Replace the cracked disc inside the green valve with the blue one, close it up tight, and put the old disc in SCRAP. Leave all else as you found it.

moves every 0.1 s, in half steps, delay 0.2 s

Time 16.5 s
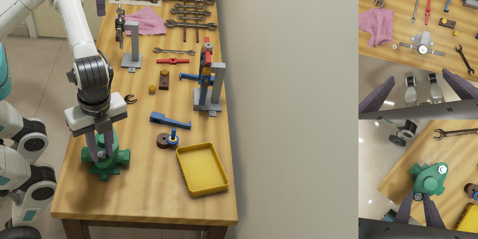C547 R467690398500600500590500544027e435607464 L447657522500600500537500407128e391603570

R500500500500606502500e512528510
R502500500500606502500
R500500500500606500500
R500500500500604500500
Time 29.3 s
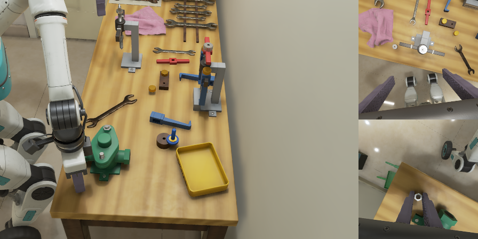C547 R451713390500600500467500594029e434595443 L447657522500600500537500407128e391603570

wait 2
Re490488486
Re478472464
Re472466450
Re472468448
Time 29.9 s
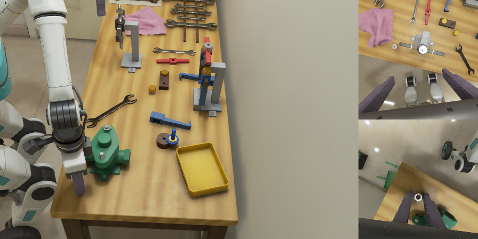C547 R451713390500600500466500594029e433594441 L447657522500600500537500407128e391603570

Re472474450
Re472478452
R500496500500504500497e474482460
R502482500500514500500e480486490
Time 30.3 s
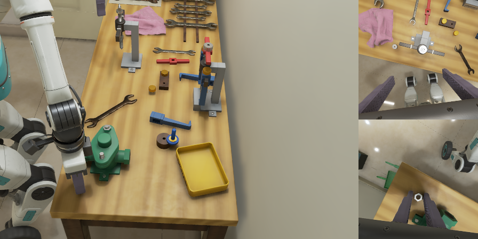C547 R451713390500600500466500594029e427587430 L447657522500600500537500407128e391603570

R502464500500524500500e482486524
R502436504500530500500e476482552
R504416510500536500500
R512410526500538500500
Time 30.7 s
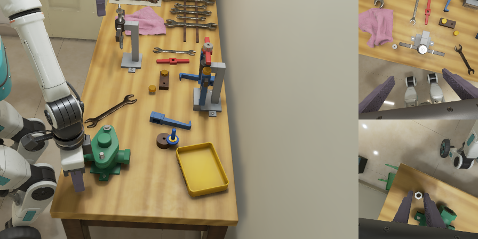C547 R452709390500600500476500597027e422584428 L447657522500600500537500407128e391603570

R520416544500538500500
R528430562500538500500
R537446574500538502500
R541464584502538502500e491520570
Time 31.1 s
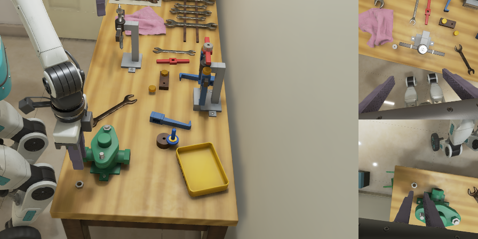C547 R455688397501600500508500600026e414582450 L447657522500600500537500407128e391603570

R541482584502540500500e490520556
R537500574500540500500e498522548
R528512558500538500500e502518530
R516520534502532500500e504506508
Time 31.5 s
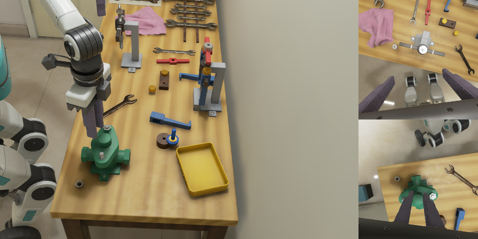C547 R464681415500600499537500593026e412587464 L447657522500600500537500407128e391603570

R506520512502526498500e506504500
R502512502502516498500
hold
R500500500500500500500
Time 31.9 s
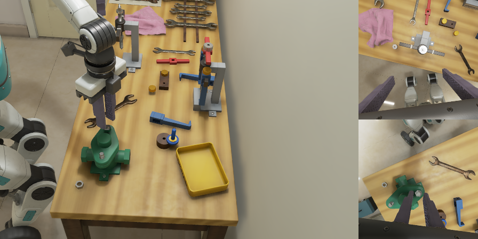C547 R467685421500600500556500583026e413588465 L447657522500600500537500407128e391603570

hold
R500504500500502500500
R500516500500512500500
R500528498500522500500e510504496
R500528498500526500500e508498488
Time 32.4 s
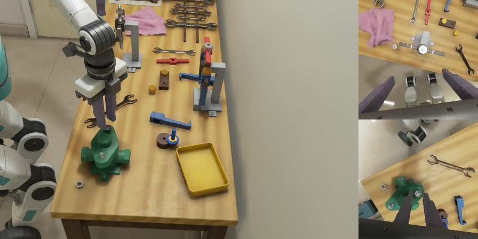C547 R467685421500600500558500582026e414588465 L447657522500600500537500407128e391603570

R500520500500532500500e508502498
R500510500500554500500e506508508
R500502500500576500500e504508510
R500500500500584500500e500502502
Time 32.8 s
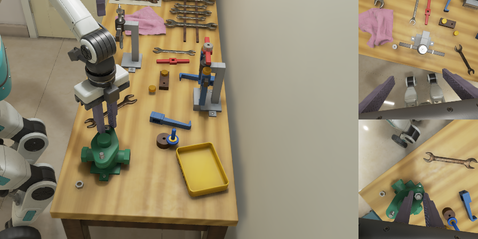C547 R467691421500600500576500564026e416590465 L447657522500600500537500407128e391603570

R500500500500586500500e498494496
R500500500500586500500e500498500
R500500500500584500500e500500502
R500500500500584500500e500502502
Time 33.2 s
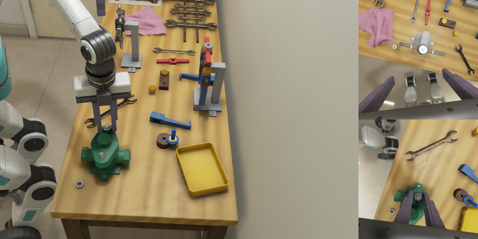C547 R467691421500600500600500506026e416590465 L447657522500600500537500407128e391603570

R500500500500578500500e500502500
R500500500500546500500
R500500500500514500500
hold
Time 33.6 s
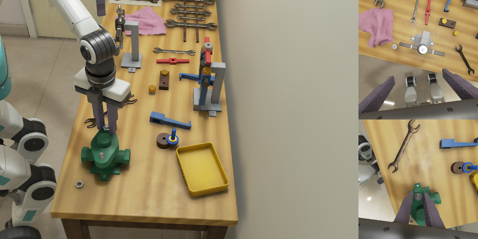C547 R467691421500600500587500450026e416590466 L447657522500600500537500407128e391603570

R500500500500500502474
hold
R500500500500500500500
hold
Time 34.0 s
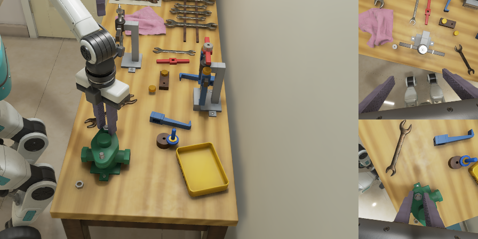C547 R467691421500600500585500448026e416590466 L447657522500600500537500407128e391603570

hold
hold
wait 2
R500500500500454500500e492484480
R500500500500408500500
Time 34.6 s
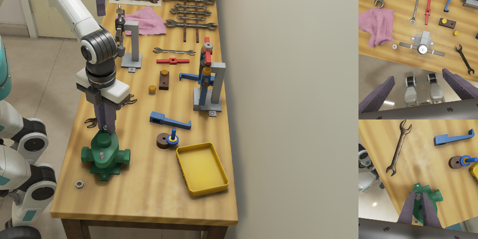C547 R467691421500600500585500448018e417590466 L447657522500600500537500407128e391603570

R500500500500390500500e486466452
R500500500500390500500
R500500500502392500500e490478464
R500500500502392500500e496492484
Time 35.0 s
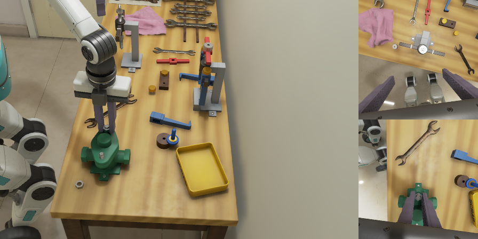C547 R467691421500600499599500511018e414584457 L447657522500600500537500407128e391603570

R500500500500390500500e498498494
R500500500500390500500e498498498
R498500500500390500500e500500500
R498500500500390500500e500500500
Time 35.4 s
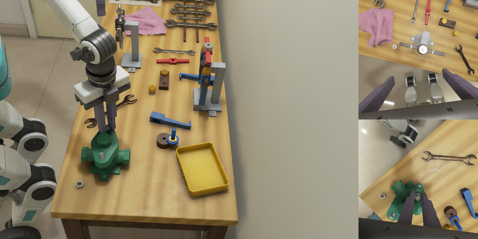C547 R467691421500600500559500581018e413583454 L447657522500600500537500407128e391603570

R498500500500390500500e500500500
R498500500500390500500e500500498
R498500500500390502500e500500498
R498500498500392502500e502500498
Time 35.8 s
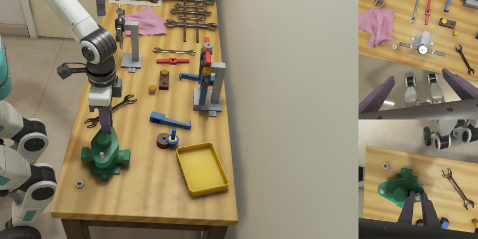C547 R467691421500600500479500598018e413583454 L447657522500600500537500407128e391603570

R498500498500392500500e502500500
R498500498500390500500e502500500
R500500498500390502500e502504504
R500500498500398502510e502504504
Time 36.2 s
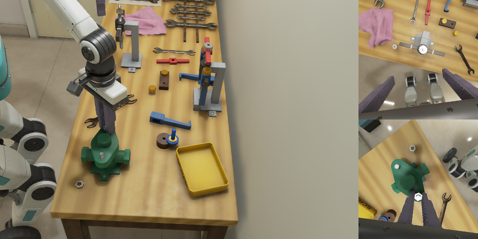C547 R467691422501600500420500560018e413582454 L447657522500600500537500407128e391603570

R500500498500436500509
R500500498500478500500
hold
hold
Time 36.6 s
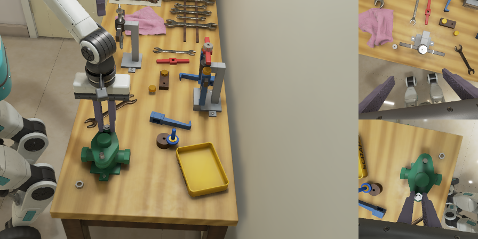C547 R467691421501600500400501494028e413582454 L447657522500600500537500407128e391603570

hold
hold
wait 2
R500500500500544500500
R500500500500588500500
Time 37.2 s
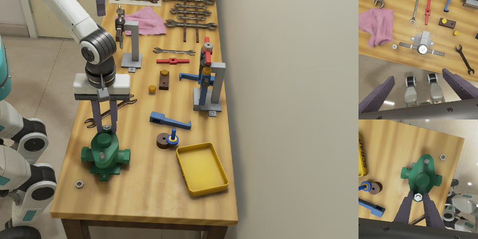C547 R467691421500600500400500494027e413582454 L447657522500600500537500407128e391603570

R500500500500604500500
R500500500500606500500
R500500500500606500500e510524532
R500500500500606500500e504510514
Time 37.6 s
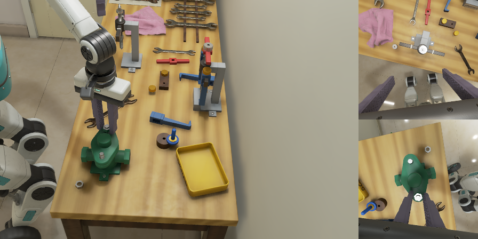C547 R467691421500600500416500554027e415589464 L447657522500600500537500407128e391603570

R500500500500606500500e500500500
R500500500500606500500e500500500
R500500500500606500500e500498498
R500500500500606500500e500500500
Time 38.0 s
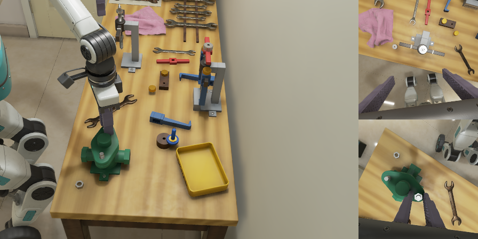C547 R467691421500600500481500598027e416590465 L447657522500600500537500407128e391603570

R500500500500606500500e500500500
R500500500500606500500e500502502
R500500500500604500500e500498498
R500500500500606500500e500500500
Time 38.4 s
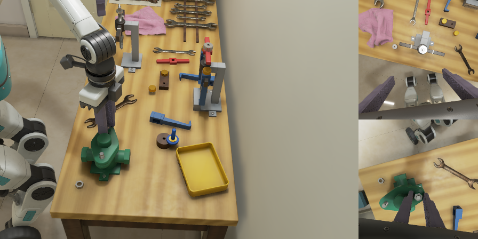C547 R467691421500600500549500587027e416590465 L447657522500600500537500407128e391603570

R500500500500606500500e500500500
R500500500500606500500e500500500
R500500500500606500500e500500500
R500500500500606500500e500502502
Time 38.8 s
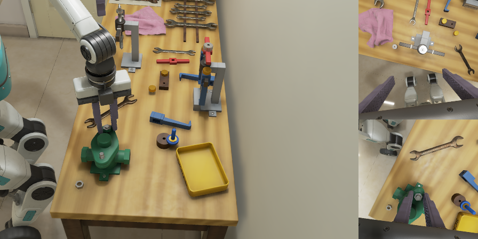C547 R467691421500600500599500516027e416590465 L447657522500600500537500407128e391603570

R500500500500606500500e500500498
R500500500500606500500e502500500
R500500500500606500500e502500498
R500500500500606500500e502502500
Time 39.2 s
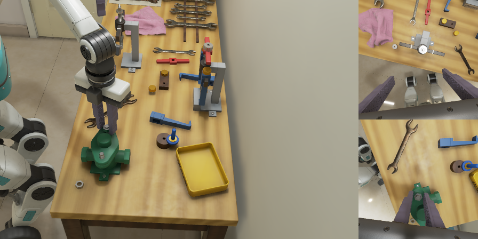C547 R467691421500600500580500440027e416590466 L447657522500600500537500407128e391603570

R500500500500606500500e500500498
R500500500500606500500e500498496
R500500500500606500500e502502500
R500500500500598500500e504506504
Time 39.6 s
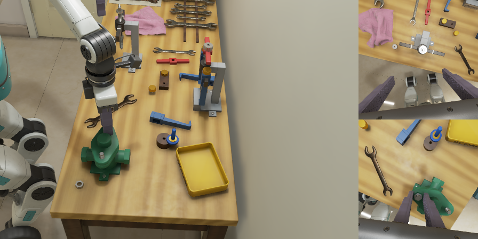C547 R467691421500600500522500402027e416590466 L447657522500600500537500407128e391603570

R500500500500560500500
R500500500500522500500
hold
R500500500502498500473
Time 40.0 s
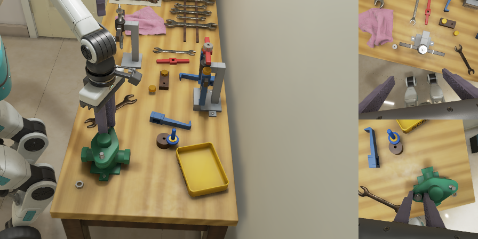C547 R467691421500600499457500410027e416591466 L447657522500600500537500407128e391603570

hold
R500500500500500500500
hold
hold
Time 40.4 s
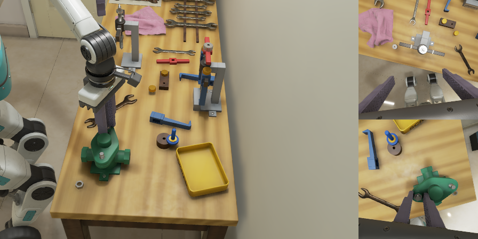C547 R467691421500600500456500410027e416590466 L447657522500600500537500407128e391603570

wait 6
R498500498
hold
hold
R498500498500454500500e494484480
R498500498500408500500
R498500498500390500500e486468454
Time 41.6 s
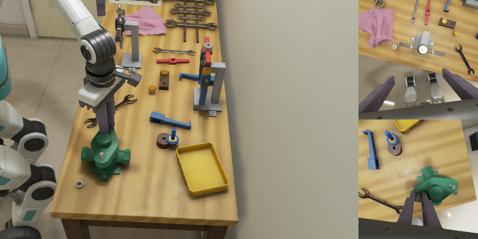C547 R467691421500600500460500408018e416591466 L447657522500600500537500407128e391603570

R498500498500388500500e484466448
R498500498500388500500e490478464
R498500498500390500500e496492486
R498500498500390500500e498498496
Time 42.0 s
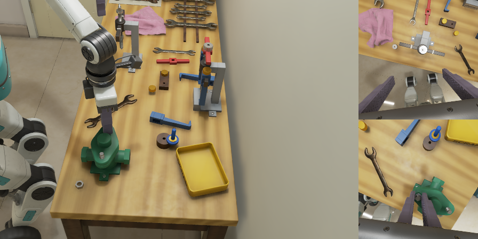C547 R467691421500600500549500413018e413583456 L447657522500600500537500407128e391603570

R498500498500388500500e498498498
R498500498500388500500e498498500
R498500498500388500500e498500500
R498500498500388500500e498500500
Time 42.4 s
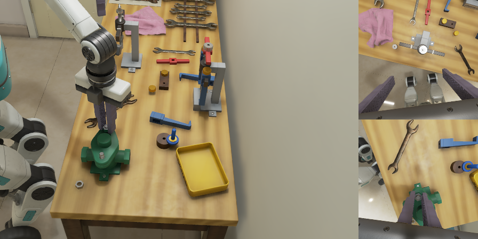C547 R467691421500600500594500467018e413583455 L447657522500600500537500407128e391603570

R500500498500390498500e498498500
R500500498500390498500e500498500
R500500498500388500500e500500500
R500500498500388500500e498500498
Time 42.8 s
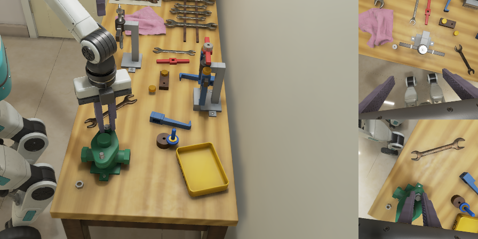C547 R467691421500600500583500556018e413583455 L447657522500600500537500407128e391603570

R500500498500390500500e498498498
R500500498500390500500e500498500
R500500498500390500500e500500500
R500500498500390500500e500500500
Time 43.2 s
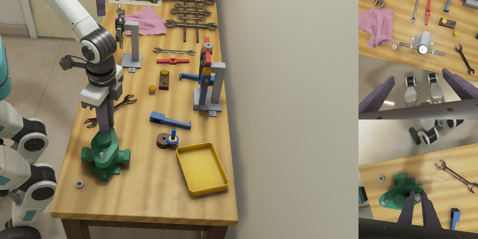C547 R467691421500600500523500597018e413583455 L447657522500600500537500407128e391603570

R500500498500390500500e500500500
R500500498500390500500e500500500
R500500498500390500500e500500500
R500500498500390500500e500500500
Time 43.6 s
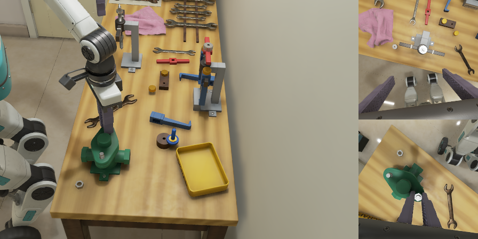C547 R467691421500600500435500576018e413583455 L447657522500600500537500407128e391603570

R500500498500390500500e500500500
R500500498500392500500e500500498
R500500500500398500510e498496492
R500500500500436500509
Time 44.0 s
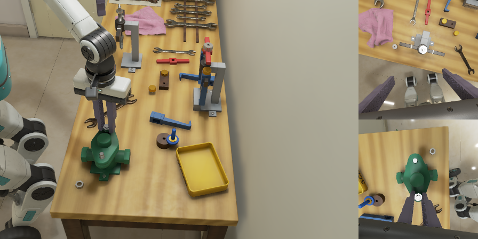C547 R467691421500600500400500503018e413583455 L447657522500600500537500407128e391603570

R498500498500478500500
hold
R500500502
hold
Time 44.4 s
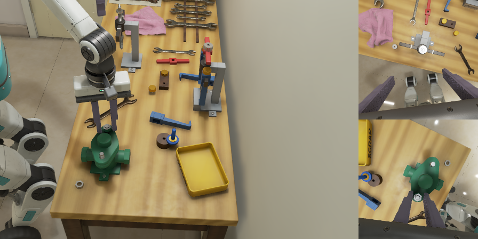C547 R466691421500600500403500475027e412582453 L447657522500600500537500407128e391603570

hold
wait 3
R500500500500544500500
R500500500500590500500
R500500500500604500500
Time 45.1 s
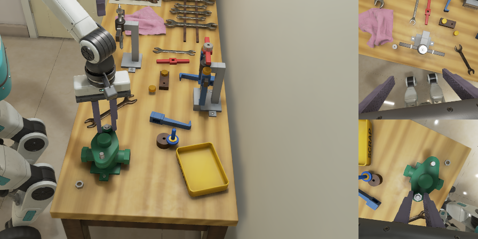C547 R467691421500600500402500479027e413583455 L447657522500600500537500407128e391603570

R500500500500606500500
R500500500500606500500e512526536
R500500500500604500500e508516518
R500500500500604500500e502504504
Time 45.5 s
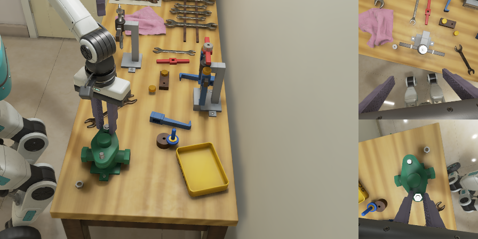C547 R467691421500600500417500555027e416589465 L447657522500600500537500407128e391603570

R500500500500606500500e500500498
R500500500500606500500e500498498
R500500500500606500500e498496496
R500500500500606500500e498498498
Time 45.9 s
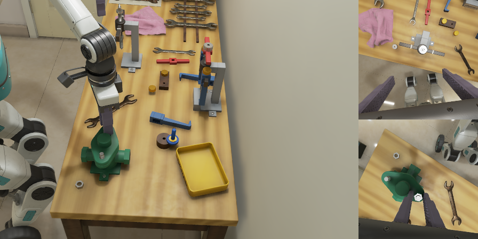C547 R467691421500600500482500598027e416590465 L447657522500600500537500407128e391603570

R500500500500606500500e498498498
R500500500500606500500e500500502
R500500498500606500500e500502506
R500500500498606500500e500502504
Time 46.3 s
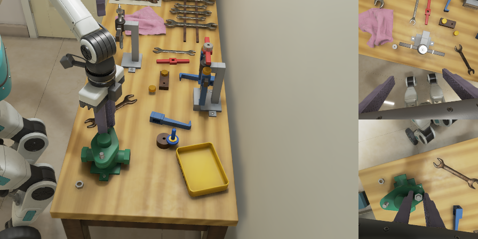C547 R467691421500600500558500581027e416590465 L447657522500600500537500407128e391603570

R500500500500606500500e498498498
R500500500500606500500e500498498
R500500500500606500500e500498498
R500500500500606500500e500500502
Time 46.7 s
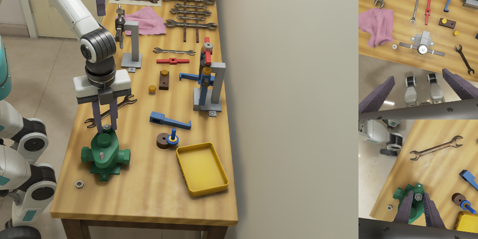C547 R467691421500600500597500524027e416590465 L447657522500600500537500407128e391603570

R500500500500606500500e500500500
R500500500500606500500e500500500
R500500500500606500500e500500498
R500500500500606500500e500502500
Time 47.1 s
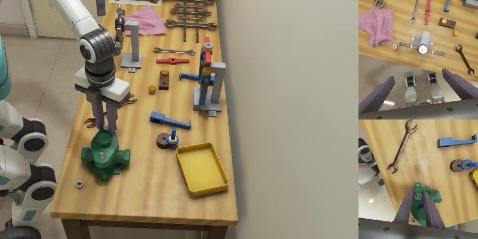C547 R467691421500600500579500439027e416589465 L447657522500600500537500407128e391603570

R500500500500606500500e500500498
R500500500500606500500e502502502
R500500500500598500500e502502502
R500500500500560500500
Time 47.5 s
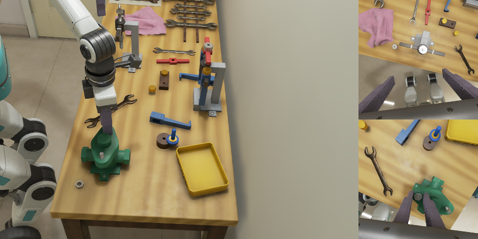C547 R467691421500600500510500401027e416590466 L447657522500600500537500407128e391603570

R500500500500522500500
hold
R500500500500500500473
hold
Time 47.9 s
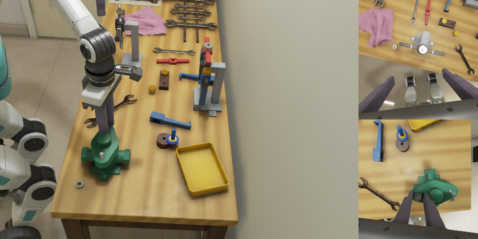C547 R467691421500600500473500404027e416590466 L447657522500600500537500407128e391603570

hold
hold
hold
hold
